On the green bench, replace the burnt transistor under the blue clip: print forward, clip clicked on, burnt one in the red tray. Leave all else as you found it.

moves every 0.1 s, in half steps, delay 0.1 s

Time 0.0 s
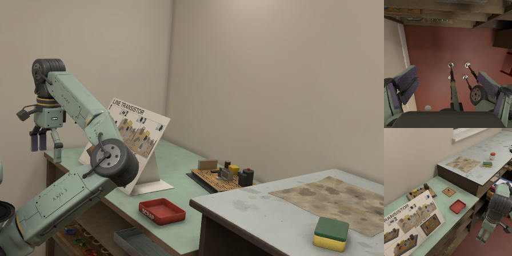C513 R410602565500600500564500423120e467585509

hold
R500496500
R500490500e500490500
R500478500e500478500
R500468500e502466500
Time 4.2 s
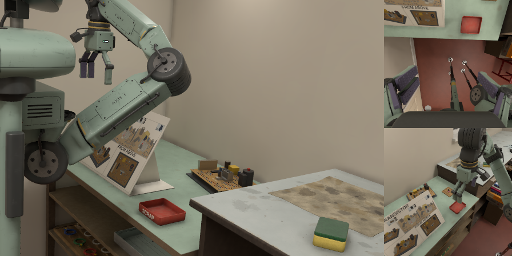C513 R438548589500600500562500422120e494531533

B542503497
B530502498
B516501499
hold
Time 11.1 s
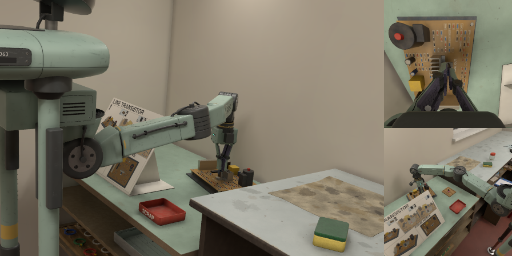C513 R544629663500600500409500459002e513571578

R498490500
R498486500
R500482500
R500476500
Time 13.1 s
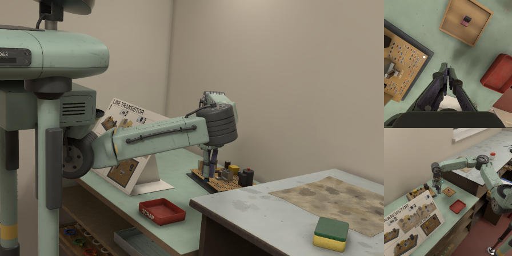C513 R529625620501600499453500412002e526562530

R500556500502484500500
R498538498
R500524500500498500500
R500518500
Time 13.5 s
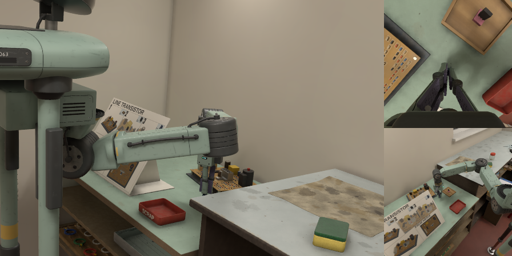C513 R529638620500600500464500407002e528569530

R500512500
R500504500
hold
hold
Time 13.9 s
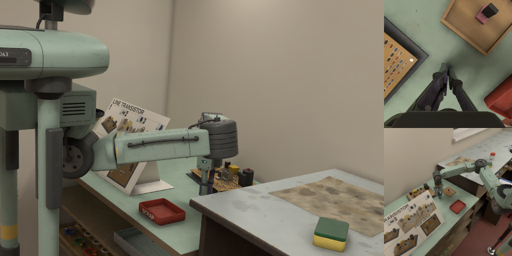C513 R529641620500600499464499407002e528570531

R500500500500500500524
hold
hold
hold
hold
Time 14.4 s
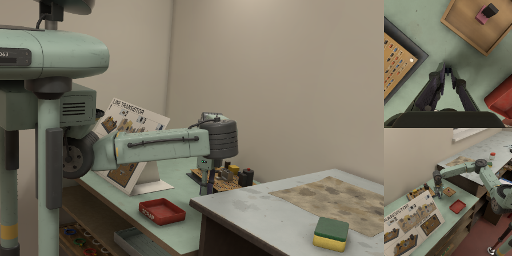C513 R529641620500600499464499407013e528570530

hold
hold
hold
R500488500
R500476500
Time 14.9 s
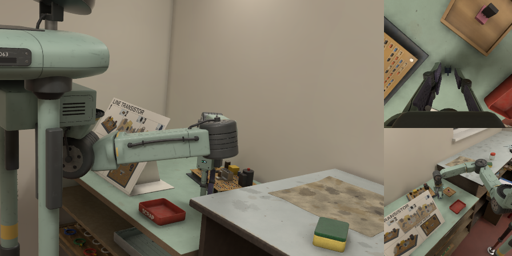C513 R529641620500600499464499407030e528570530

R500466500500498500500
R500464500500494500500
R500452500500486500500
R500440502500480500500
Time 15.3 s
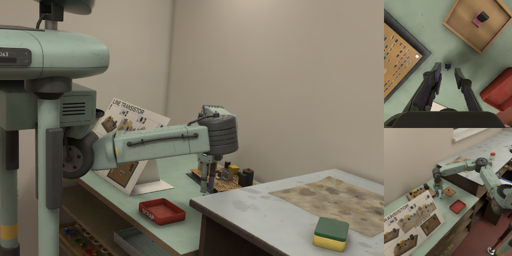C513 R529633620500600499467500406030e528568530

R502434506500474500500
R505432514500470500500
R511446533500468500500
R516466557498466500500
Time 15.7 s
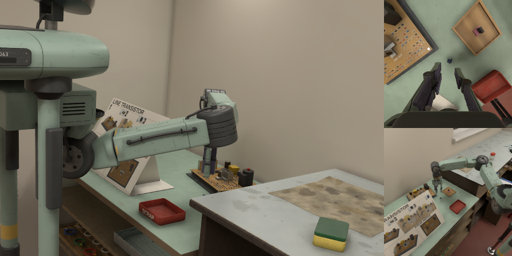C513 R529619622501600500486500401030e526562531

R524486578498464500500
R527498590500464500500
R529502594500464500500
R529504594502466500500
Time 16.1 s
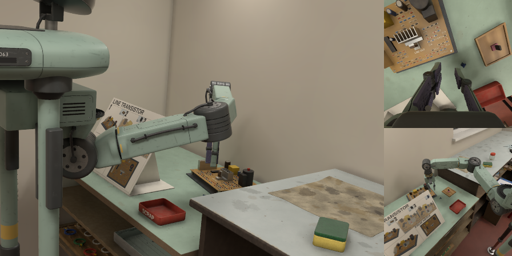C513 R534616639500600499512499401030e524563547

R529504594502466498500
R529504584502468498500
R521512567502474498500
R516524547502482498500
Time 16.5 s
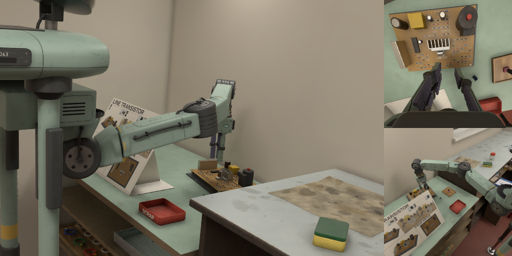C513 R540617657499600499535500406030e517567569

R510528527502490498500
R505526512
R502520504
R502514500500500498500
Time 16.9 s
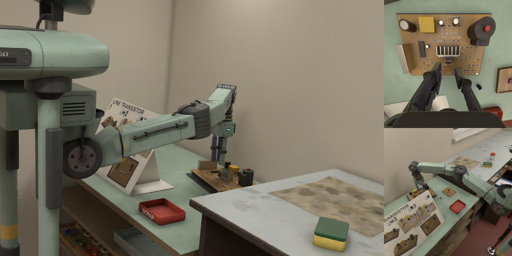C513 R541622662500600499541500409030e513570577

hold
R500502500
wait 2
R500510500
R500520500
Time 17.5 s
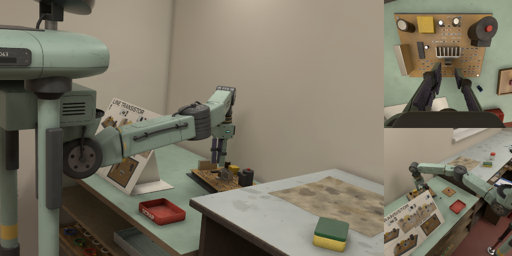C513 R542623662500600499541499409030e513571577

R502532500
R502536500
R500534500
R500526500502498500470
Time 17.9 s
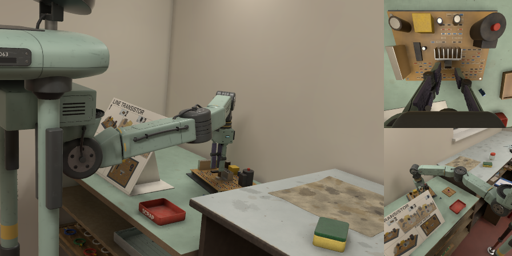C513 R542629662500600499541499409030e514574576

R500514500
hold
hold
hold
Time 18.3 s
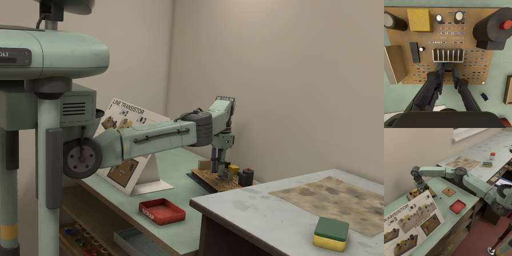C513 R542633662500600500542500409016e515575575

R500496500
R500494500
R500490500
R500486500
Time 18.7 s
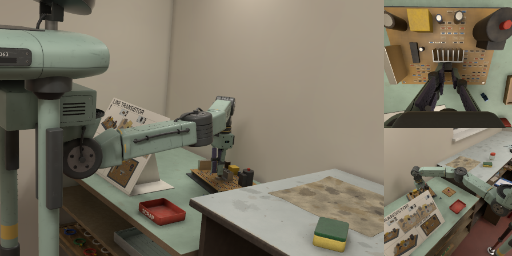C513 R542633662500600500542500409016e515575575

R498480500
R498470500500502500500
R498452500
R498446498
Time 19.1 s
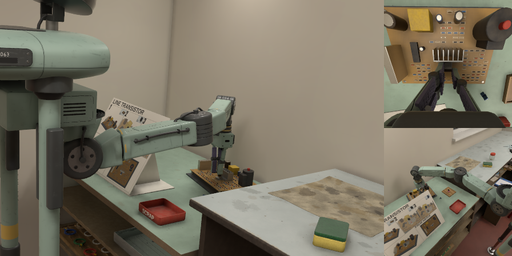C513 R542632662500600499542500409015e515574576

R496450494500506500500
R493446487498514500500
R481448467498518500500
R468462448500520502500
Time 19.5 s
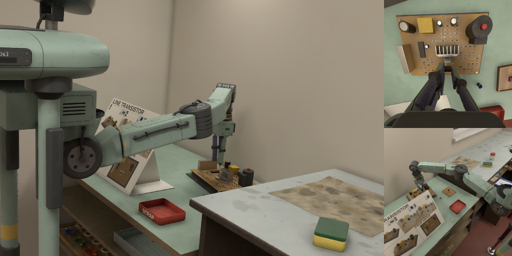C513 R541619661500600500537500407015e514568575

R456482425500522502500
R447494410498522502500
R443500406498522502500
R440502404498522502500
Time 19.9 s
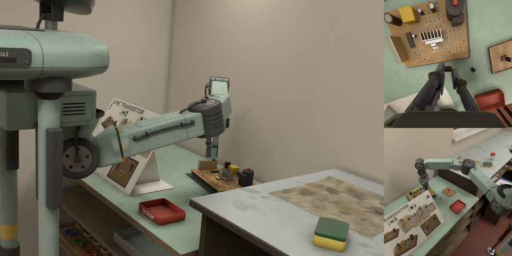C513 R533614647501600500523500403015e521563557

R443500406498522504500
R443500406498522504500
R440500404498524502500
R440500404498522502500
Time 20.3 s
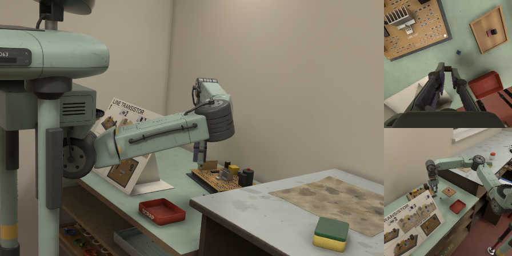C513 R521613627500600500507500400015e525560537

R443500406498522502500
R443502406498522502500
R440500404498522502500
R440500404498522504500
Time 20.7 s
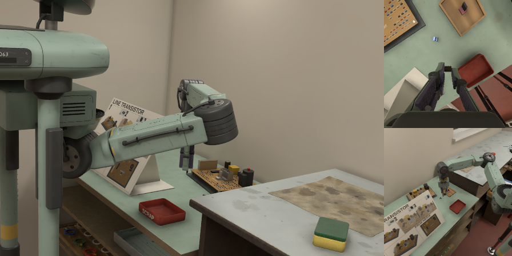C513 R509614607501600500491500400015e524557518

R447500414498522502500e476482422
R454500425498518502500
R466500444498514502500
R477502466500508502500
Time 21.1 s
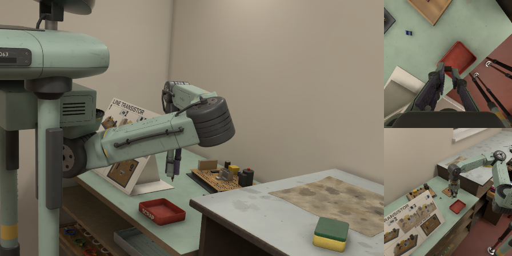C513 R498613589501600500476500403015e520554502

R489502487
hold
R500500500
hold
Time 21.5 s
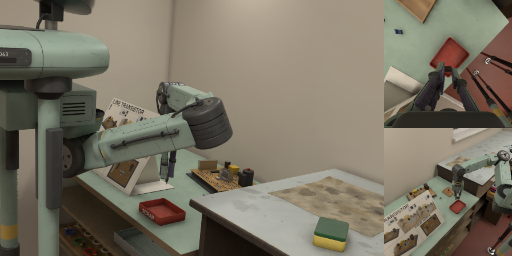C513 R495614585500600500473500404015e518554498

hold
R500510500
R500524500
R500544500
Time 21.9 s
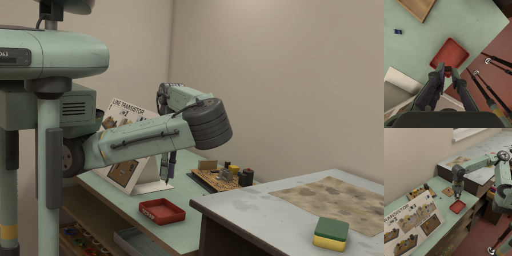C513 R495615585500600500473500404015e518554498

R500562500
R500574500
R500576500
R500564500
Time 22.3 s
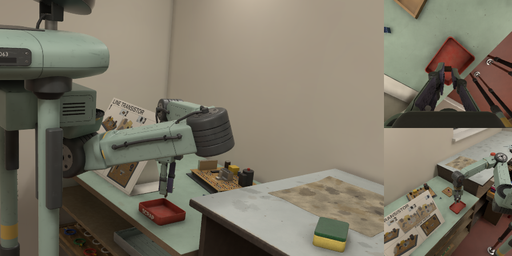C513 R495629585500600500473499404015e520559499

R498544500
R498530498
R500520500500500500515
hold
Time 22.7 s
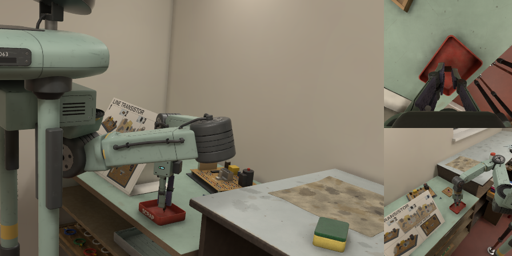C513 R495638585500600500473500404015e522563500

R500502500
hold
hold
hold
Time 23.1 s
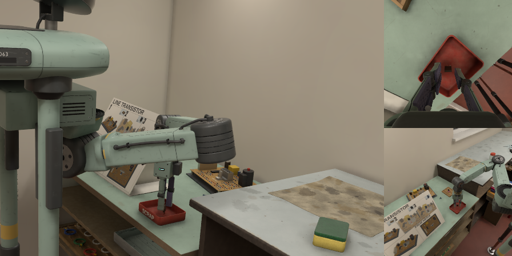C513 R495638585500600500473500404030e522564500

R500488500
R500476500500502500500
R502466500500506500500
R502460500500510500500
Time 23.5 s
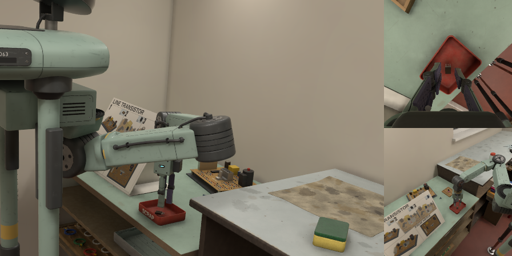C513 R495635585500600500472500404030e522563500

R510450503500516500500
R523446506500522500500
R547458510500528500500
R571476517500530500500
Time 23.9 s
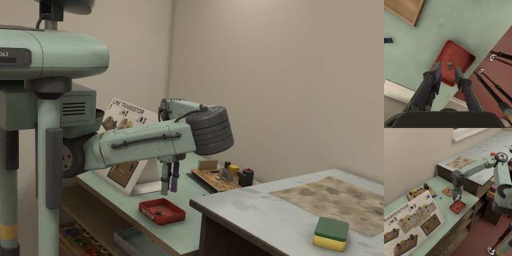C513 R498625586500600500459500409030e520558498

R590490521500530500500
R600498524500532500500
R604500524500532498500
R604500526500532498500
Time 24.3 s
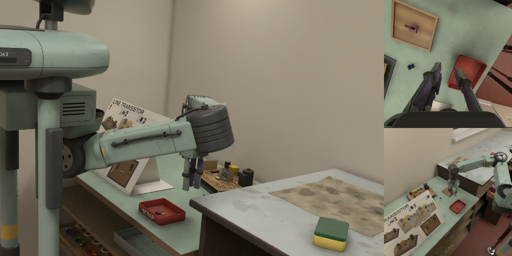C513 R517623590499600500440499420030e520557499

R604500526500532498500
R600502524500532498500
R588504519500526498500
R569508517502520498500
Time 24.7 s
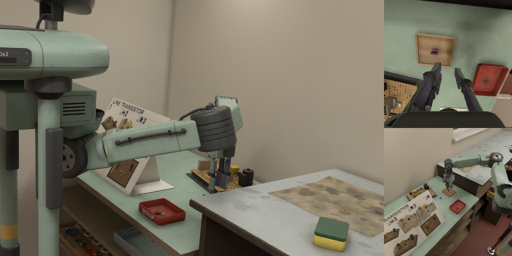C513 R538622595499600500423499436030e522558505

R545514513502514498500
R527516508500508498500
R512514503500504498500
R504512502
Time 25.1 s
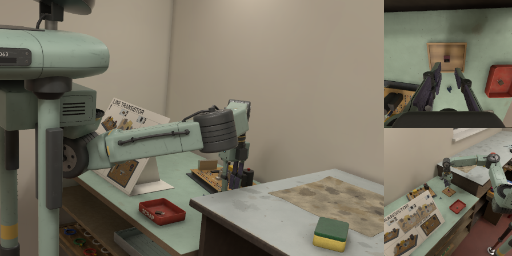C513 R547625597499600500418499443030e524561510

R502508500
hold
hold
hold
R502508498
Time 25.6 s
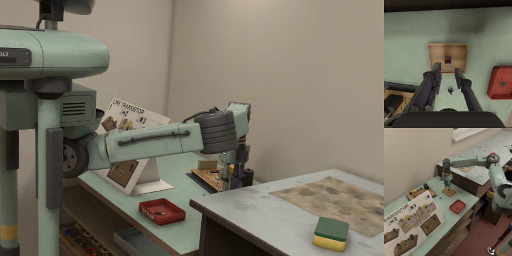C513 R547626597500600500418500443030e524561510

R506516494
R509526487500498500500
R511534485500496500500
R509538489
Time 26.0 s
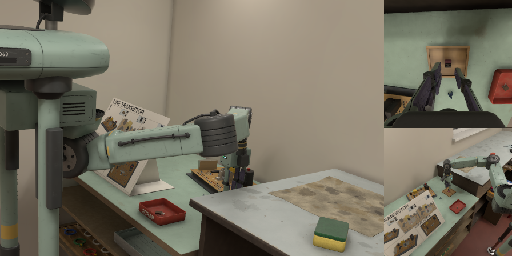C513 R549630596500600500418500443030e525563509

R504536496
R502530498
R500522500
R500512500
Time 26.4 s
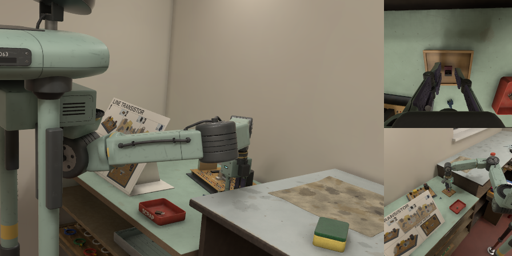C513 R549637595500600500419500442030e525566508

hold
hold
R500500500500500500470
hold
hold
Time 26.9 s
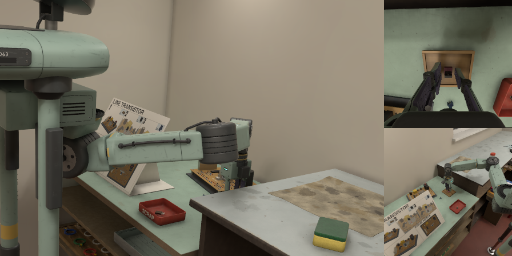C513 R549638595500600500419500442030e525567508

hold
hold
hold
hold
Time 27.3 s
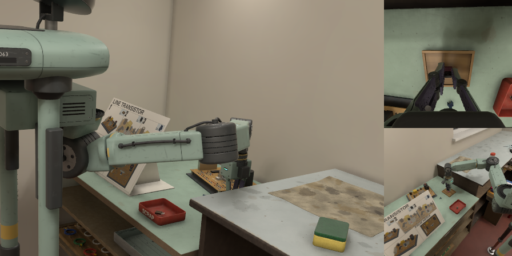C513 R549638595500600500419500442015e525567508

hold
hold
hold
R500490500
R500478500498502500500
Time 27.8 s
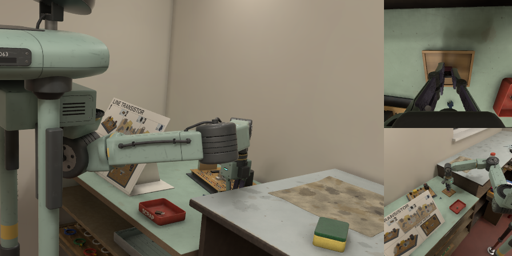C513 R549638595500600500419500442015e525567508

R500470500498508500500
R500466500500514500500
R500450500500526500500
R500436500500536500500
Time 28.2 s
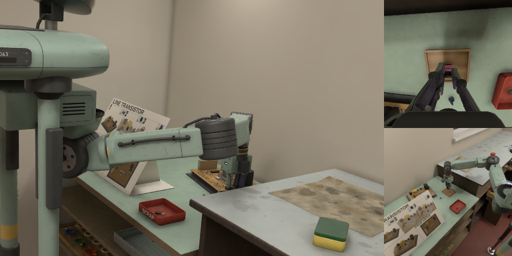C513 R549633595500600500416500446015e525564508

R498424506498546502500
R497424518498552502500e493468519
R495446542500554500500e505492540
R493470565500556500500e509498560
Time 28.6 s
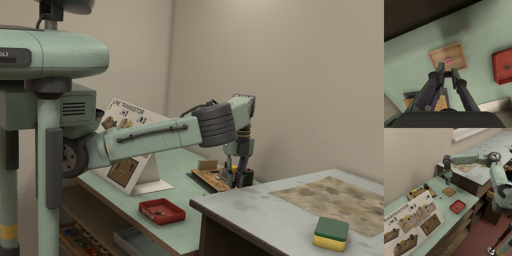C513 R549620595499600499404499471015e523557510

R489488589500560500500
R488498605500562500500
R486502611500562498500
R487502613500564498500
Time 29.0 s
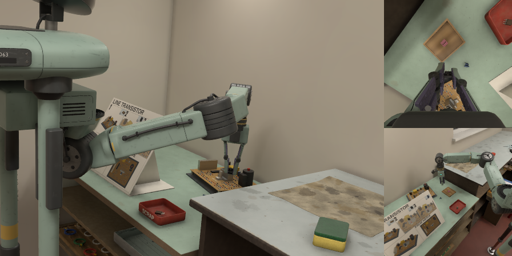C513 R547614613498600499402499518015e524556526

R487500615502566498500
R489500613502564498500
R488502611502564498500
R488504607502562498500
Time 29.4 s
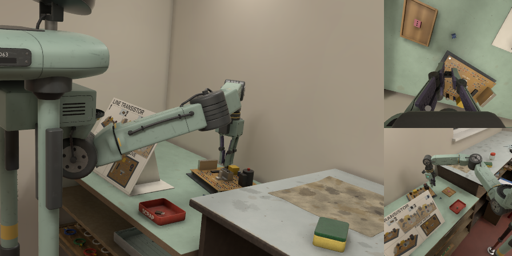C513 R544614637498600500420499561015e521556550

R489504593502554498500
R492506579502544498500
R496522554502530496500
R497538536500520498500
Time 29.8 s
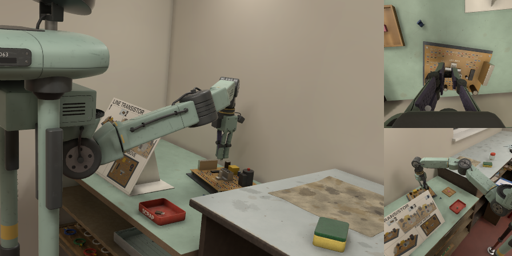C513 R542614657499600501450499586015e514559571

R499544516500510500500
R500538506
R502526500
R502516500
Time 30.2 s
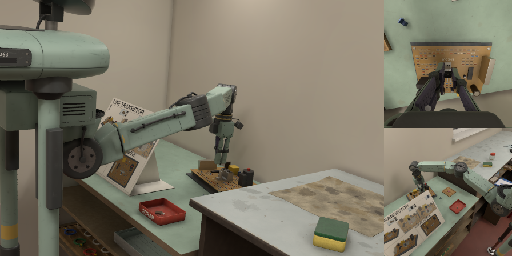C513 R541622662499600501458499591015e512564576

R500508500
R500504500
R500502500
hold
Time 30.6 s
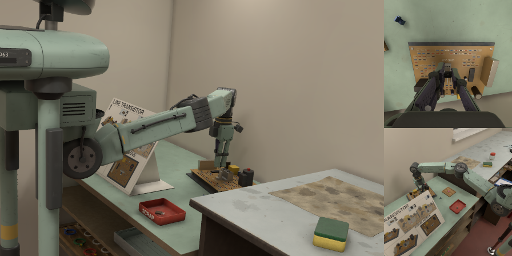C513 R541624662499600501458499591015e513565576

hold
hold
R500510498500502500500
R502522498
R502526498
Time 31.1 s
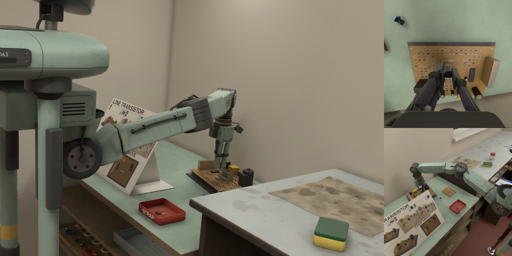C513 R541626661500600501459499591015e513565575

R502522500
R502518502
R502514504
R500512502
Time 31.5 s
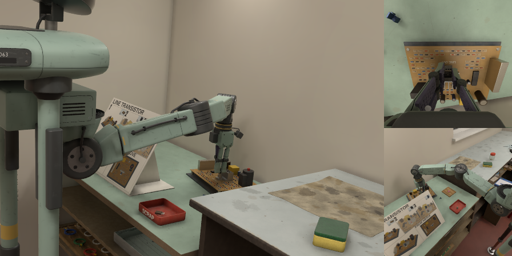C513 R542630661499600501459499591015e514568575

R502514500
R502516500
R502516502
R502520500
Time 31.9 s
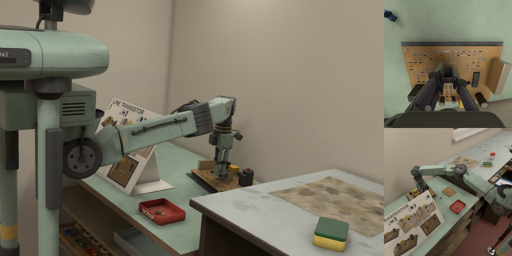C513 R542632662499600501459499591015e514569575

R502522502
R502526500
R502528500
R502526500
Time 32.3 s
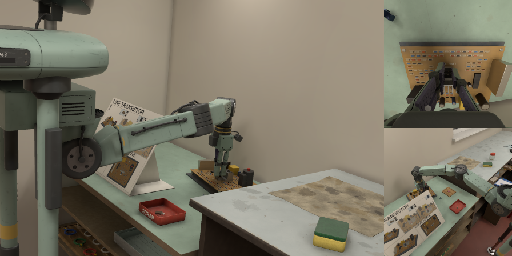C513 R542634662500600501459498591015e514569575

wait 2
R502516502
R502510502
R502502500
R502498500
R502496500
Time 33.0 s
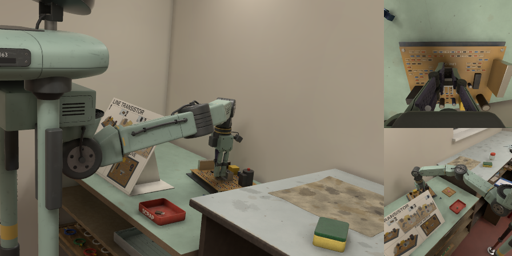C513 R542634662500600501459499591015e514569575

hold
hold
R502496500500500498515
hold
hold
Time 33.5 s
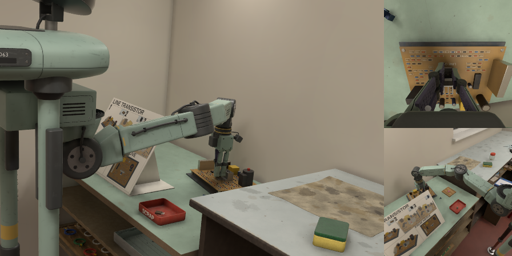C513 R542634662500600501459499591015e514569575

R502498502
hold
hold
hold
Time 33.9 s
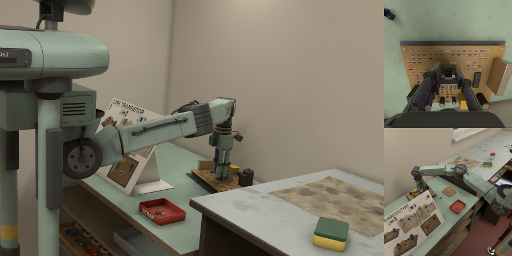C513 R542633662500600501459499591030e514569575

hold
R500488500
R500474500
R500468500500498500500
R500470500500494500500
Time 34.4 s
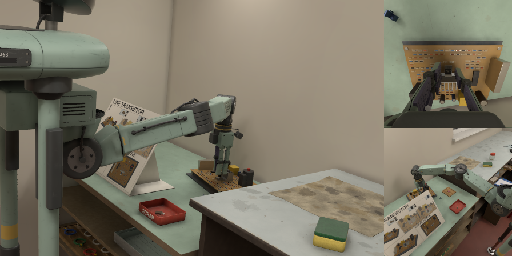C513 R542630662500600501459499591030e514568575

R500472500500484500500
R500468500498472500500
R498460498498458500500
R498456494500448500500
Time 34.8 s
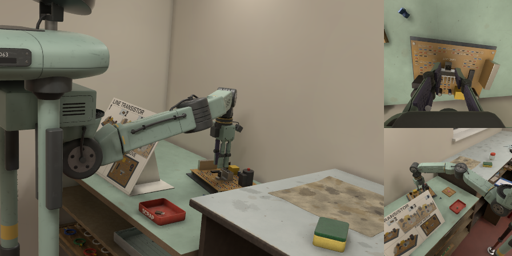C513 R542625662500600500449500586030e513565576

R494464476500440500500
R487478459500434500500
R482492443500430500500
R479498433500426500500
